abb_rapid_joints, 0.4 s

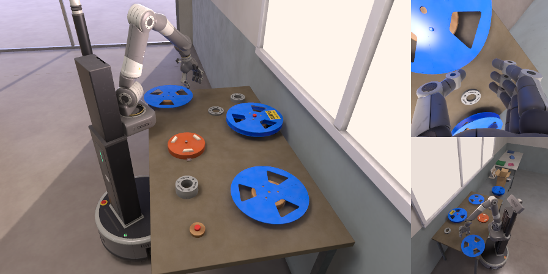R joints 48 13 64 123 -33 44 10, 537 84 142, 26 3 -96, 96 13 27, 54, tips 0 -43 176, 30 35 178, 0 35 178, -30 35 178. Torso joints 708. Base. Camera -477 -1289 937, 51 62 -59, 78 -63 1
MoveAbsJ [48.4,12.7,64.2,122.8,-33.4,44.1,10.4], vmax, fine, tool0;
g_MoveTo 54.4;
Set_thumb [0.0,-42.6,176.0];
Set_index [30.3,35.1,178.1];
Set_middle [0.0,35.1,178.1];
Set_ring [-30.3,35.1,178.1];
Set_torso [708.1];
Set_base [0.0,0.0,0.0];

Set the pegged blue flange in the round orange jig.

MoveAbsJ [29.8,22.0,58.8,120.5,-58.3,46.5,51.8], vmax, fine, tool0;
g_MoveTo 46.9;
Set_thumb [0.0,-37.6,175.2];
Set_index [30.3,35.3,177.7];
Set_middle [0.0,35.3,177.7];
Set_ring [-30.3,35.3,177.7];
